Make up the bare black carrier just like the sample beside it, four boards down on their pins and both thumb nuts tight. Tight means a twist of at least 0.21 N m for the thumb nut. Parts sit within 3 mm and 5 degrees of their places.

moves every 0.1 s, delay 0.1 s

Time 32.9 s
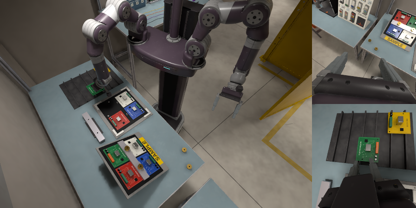C556 R398727437453580537563500578032e431613423 L588686360469568434411504546094e593580406

R489509516500511500500
R495506507500505501500
R498502502500502501500
hold
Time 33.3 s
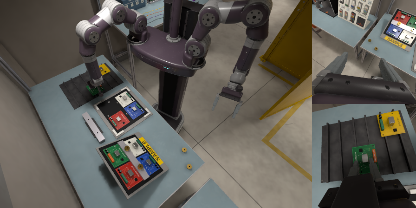C556 R392731445462580546577500564032e423617426 L588686361469568434411505546094e593580406

hold
R498503506501500501500
R495506512
R493512514
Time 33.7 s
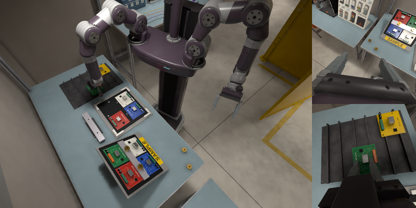C556 R392732446462580547577500563032e423618427 L588686360469568434411505546094e593580406

R492516512
R494515508
R498511504
R500506502
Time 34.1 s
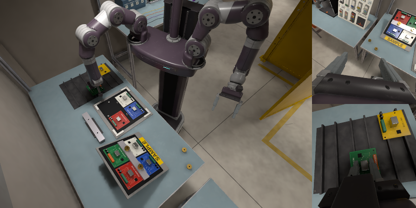C556 R388738451462579547577500563032e419624430 L588686361469568434411505546094e593580406

hold
hold
hold
R500500501500500500480
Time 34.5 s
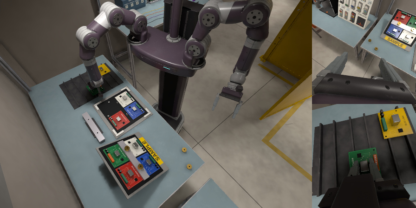C556 R388739451461579547577500563032e419626430 L588686360469568434411505546094e593580406

hold
hold
R500499500
R500494499500499500500
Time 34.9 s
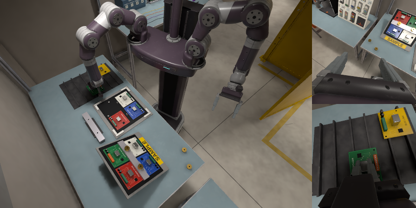C556 R388740451461579547577500563021e419626430 L588686360469568434411505546094e593580406

R499486497500496500500
R498479491500488500500
R498476483500477500500
R498479476500470500500
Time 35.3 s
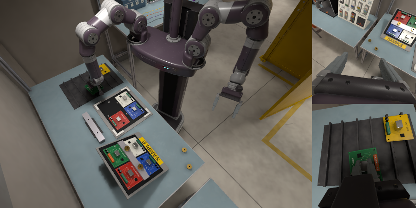C556 R388733447455579541568500574021e421620430 L588686360469568434411505546094e593580406

R499483473500466500500
R500488473500464500500
R501491472500463500500
R504494473500463500500
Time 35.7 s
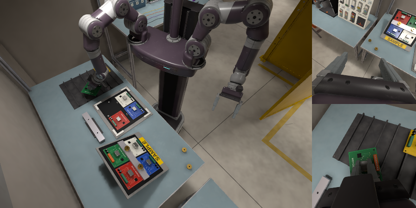C556 R388726435440579513521500598021e427612431 L588686360469568434411505546094e593580406

R506495474499463499500
R508496475499462499500
R510497477499463499500
R513499477499463499500
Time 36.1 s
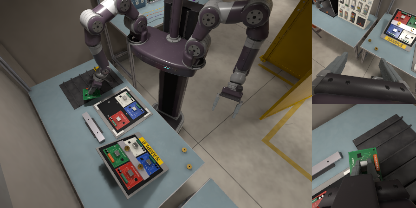C556 R391724423442579479465499594021e428610437 L588686360469568434411505546094e593580406

R514499478499462500500
R516500480499462500500
R517501482499462499500
R519502483500462499500
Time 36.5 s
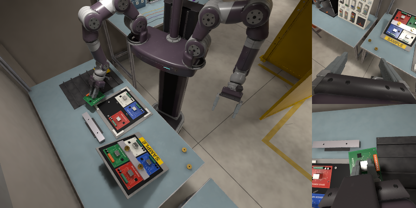C556 R398724413462579452420499560021e424609443 L588686361469568434411505546094e593580406

R521503485500463499500
R522504487499463499500
R523504489499462500500
R525506491499463500500
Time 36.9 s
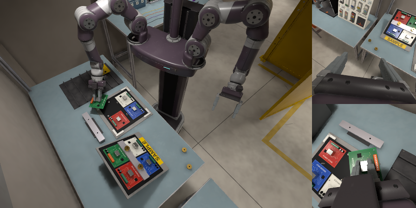C556 R409726406499579439400499500021e417611445 L588686361469568434411505546094e593580406

R526508492499464499500
R525510494500465499500
R524513496500468500500
R518515497500475500500
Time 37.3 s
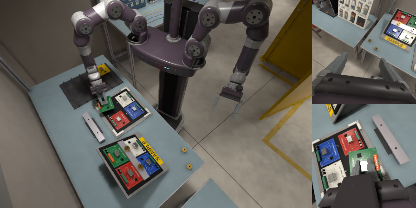C556 R420730403530579447414499450021e413617440 L588686361469568434411505546094e593580406

R512514499500484500500
R506511500499492500500
R502506501
R500502501
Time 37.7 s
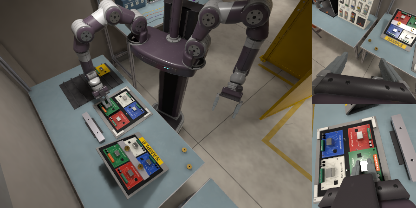C556 R424736403538579452423499437021e412622438 L588686360469568434411505546094e593580406

hold
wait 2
R500500502
R499501503501500500500
R499502503
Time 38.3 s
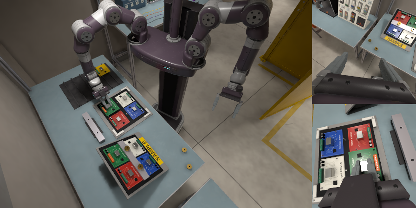C556 R424736403538579452423499437021e412623438 L588686360469568434411505546094e593580406

R500502502500500501500
R500503502
R500503502
R500503502
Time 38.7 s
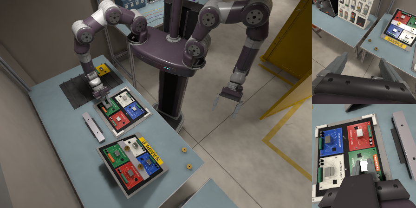C556 R423737404538580453423499437021e412624438 L588686360469568434411505546094e593580406

R500504501
R500504501
R500503501
R500503501
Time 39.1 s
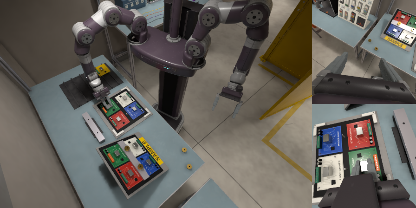C556 R423739404538580453423499437021e412626438 L588686360469568434411505546094e593580406

R500503500
hold
R500500501501500500500
hold
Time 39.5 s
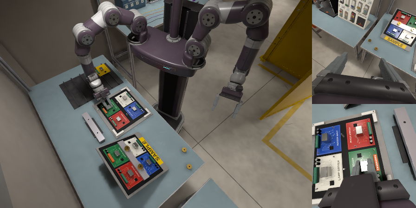C556 R423741404538580452423499437021e412627438 L588686361469568434411505546094e593580406

hold
R500501501500500500511
hold
hold
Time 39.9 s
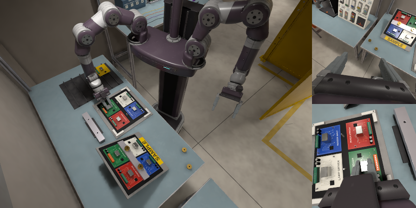C556 R423741404538579452423499437021e412627438 L588686360469568434411505546094e593580406

hold
R500497501
R500490501
R498482500
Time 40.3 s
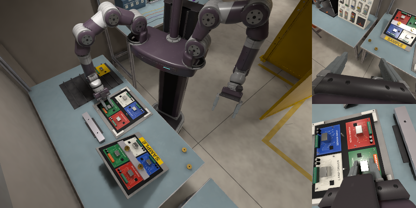C556 R423741404538580453423499437032e412627438 L588686360469568434411505546094e593580406

R491473494
R484468485500500500506
R477473473499500499500
R472482463499500498510
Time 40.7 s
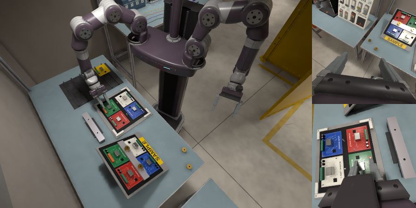C556 R419730401537580453422499437034e412617438 L588686361469568434411505546094e593580406

R471492458
R470499456498500499500
R474506460
R479510467
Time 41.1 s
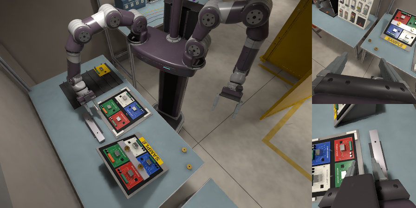C556 R407725383539579452423500437044e411620431 L588686360469568434411505546094e593580406

R486511479
R493511489498501500503
R497507496
hold
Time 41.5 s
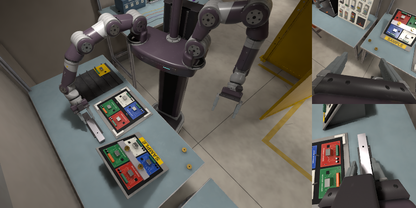C556 R400731372540578451423500436047e411633428 L588686360469568434411505546094e593580407

R500499501
hold
hold
hold
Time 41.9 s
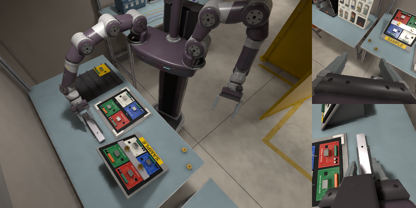C556 R400731372539577451422499437047e411633428 L588686360469568434411505546094e593580406

R504504498
R507509494
R508514492
R508517492
R505516495
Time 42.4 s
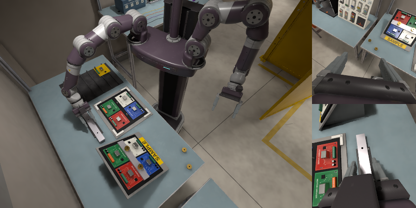C556 R403736369540578451423499437047e413639426 L588686360469568434411505546094e593580406

R503512499
R501505501500500501500
hold
R500499501
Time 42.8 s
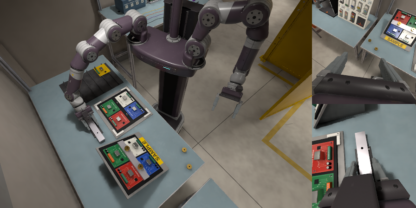C556 R404740368539578451423499437047e414642425 L588686360469568434411505546094e593580406

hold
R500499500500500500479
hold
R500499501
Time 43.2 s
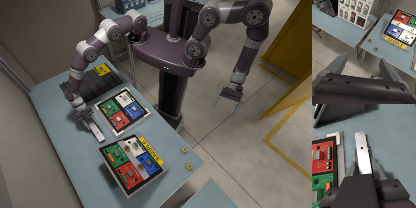C556 R404740368539578451423499437036e414642425 L588686360469568434411505546094e593580406

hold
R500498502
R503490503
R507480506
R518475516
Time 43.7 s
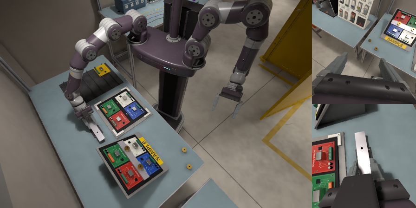C556 R405737369539578451422499437036e414636425 L588686360469568434411505546094e593580406

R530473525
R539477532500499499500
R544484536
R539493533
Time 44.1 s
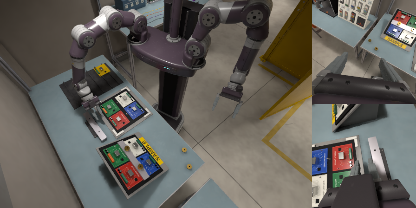C556 R418728379538578450422498437026e416622427 L588686360469568434411505546094e593580407

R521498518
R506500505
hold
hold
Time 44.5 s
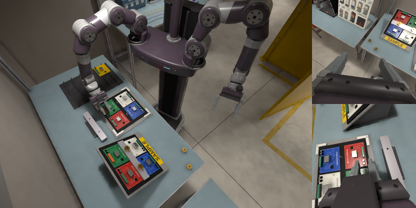C556 R426727385539578450423499437026e418617428 L588686360469568434411505546094e593580406

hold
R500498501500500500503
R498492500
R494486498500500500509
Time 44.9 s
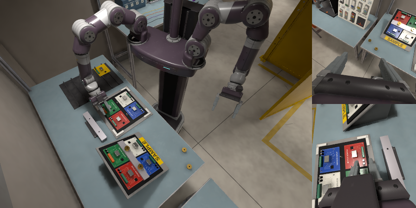C556 R425726385539578451423499437029e418616428 L588686360469568434411505546094e593580406

R483486493500499500500
R472490487500499500508
R464499482500499500500
R461507481500498500500
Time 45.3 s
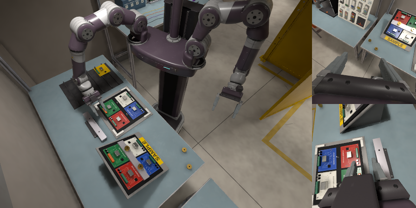C556 R416722381540578451423499436046e417614429 L588686361469568434411504546094e593580406

R466513484
R474517487499500500500
R484515492499500500500
R493511497
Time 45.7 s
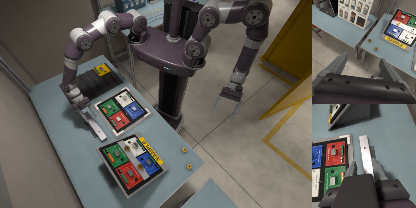C556 R403728374542578452425500434046e412627428 L588686360469568434411505546094e593580406

R498506500
hold
hold
hold
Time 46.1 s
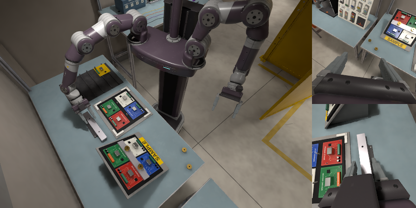C556 R402730374541578452425499434046e411631428 L588686360469568434411505546094e593580407

R503504497
R507509493
R509515491
R509519492
R505516495
